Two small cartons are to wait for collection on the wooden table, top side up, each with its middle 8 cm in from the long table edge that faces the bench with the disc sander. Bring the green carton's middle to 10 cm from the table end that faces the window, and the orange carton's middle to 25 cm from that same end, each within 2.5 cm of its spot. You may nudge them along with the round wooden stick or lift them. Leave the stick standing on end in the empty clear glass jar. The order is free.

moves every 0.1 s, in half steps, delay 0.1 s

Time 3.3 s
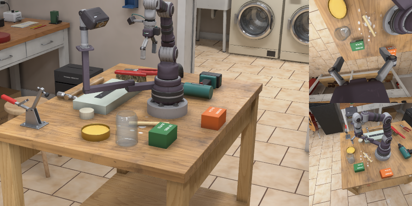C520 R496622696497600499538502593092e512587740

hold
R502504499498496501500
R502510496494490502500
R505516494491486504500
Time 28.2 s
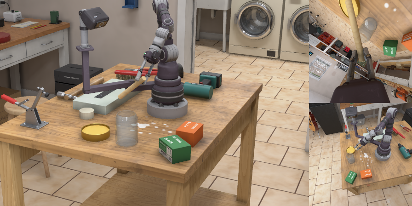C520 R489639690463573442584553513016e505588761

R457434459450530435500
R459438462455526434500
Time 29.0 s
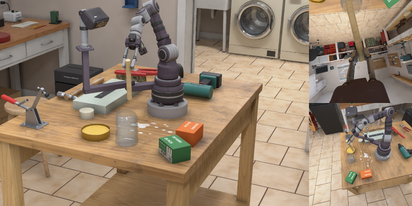C520 R479624681485562423598500482016e497591763

hold
hold
hold
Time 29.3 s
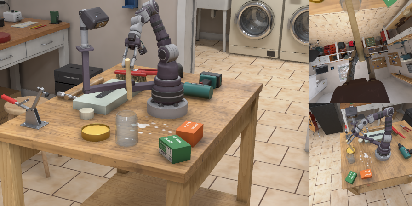C520 R479624681485562423598500481016e497591763

R496508473
R491518448
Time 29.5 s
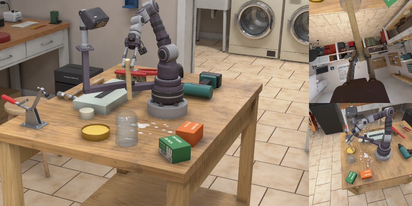C520 R479624681485562423598500481016e497591763

R489540435e479500432
R489562442
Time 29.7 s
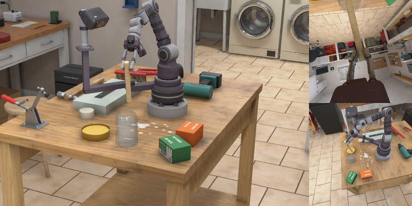C520 R478627675486562423598500482016e496590757

R493586466
R496602488
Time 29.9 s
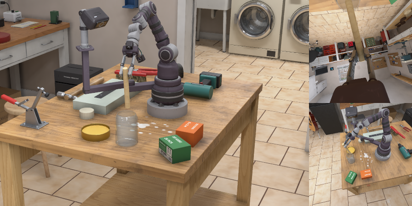C520 R477633671486561422598500482016e493591753

R501610504
R504610512
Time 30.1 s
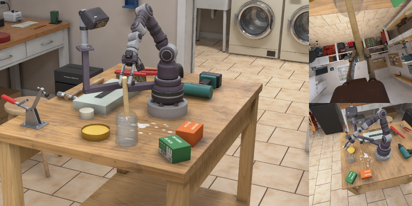C520 R477639670485561422598500481016e491592752

R505600514e442548487
R505586514e443554491
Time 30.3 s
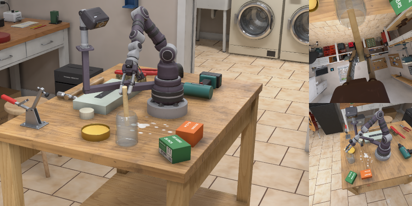C520 R477650672485561422598500481016e485597750

R502572511e447556493
R502558506501500502526e455552495
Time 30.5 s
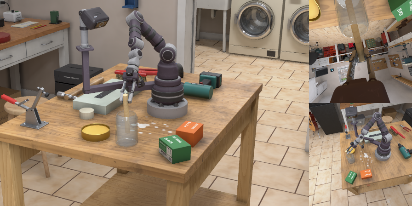C520 R477656673485561422598500481016e480602749

R502538503
R501520502
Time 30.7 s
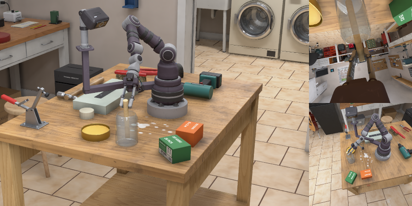C520 R478660673485561422598500482022e477605749

R500508500502500499500
hold
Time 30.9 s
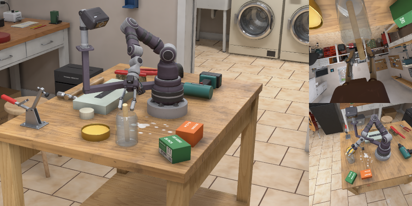C520 R478661673485561422598500482038e477606749

hold
hold
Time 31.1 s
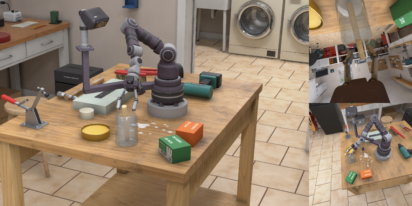C520 R478661673486562423598500482042e477606748

hold
R502478513
R505456528498500501540
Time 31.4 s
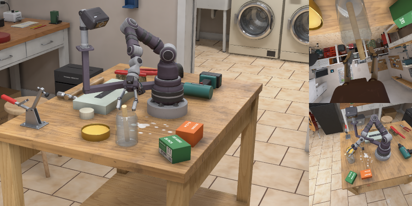C520 R478660673486562423598500482042e477606749

R509430548498500501540
R511412558500500500540
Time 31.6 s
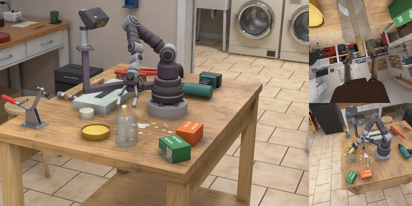C520 R478657675485561422598500481042e478604751

R512402563500500500540
R512402560502500499540e574466585
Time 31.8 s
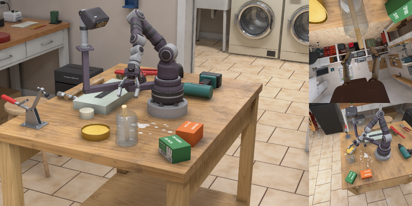C520 R479647681485561422598500481057e486597760

R511412548503500501535
R509426535
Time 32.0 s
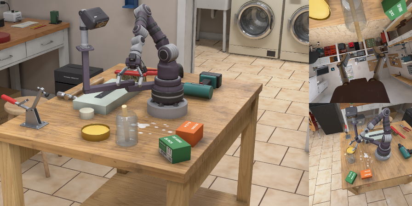C520 R480640686485561423598500481074e492595767

R505452521
R502474511
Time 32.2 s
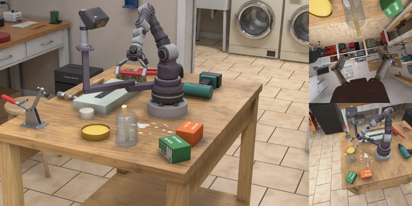C520 R480635688485562423598500481091e494595770

hold
hold
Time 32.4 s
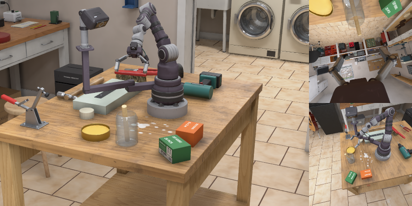C520 R480634688485562423598500481092e495595770

hold
hold
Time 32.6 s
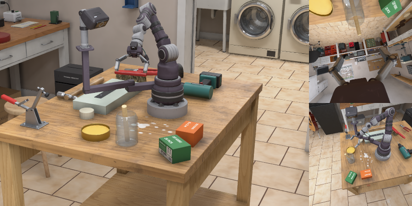C520 R480633688485562423598500481092e495595771

hold
hold
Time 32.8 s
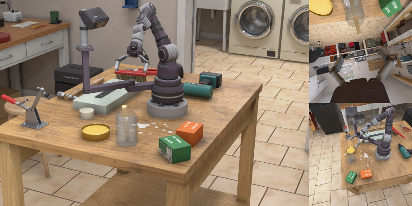C520 R480633688485562423598500481092e495595771

hold
hold
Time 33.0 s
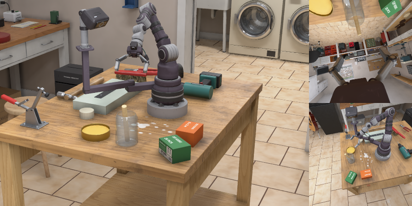C520 R480633688485562423598500481092e495595771

hold
hold
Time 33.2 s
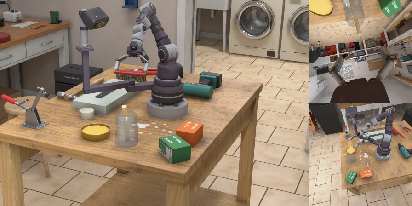C520 R480633688485562423598500481092e495595771

hold
hold
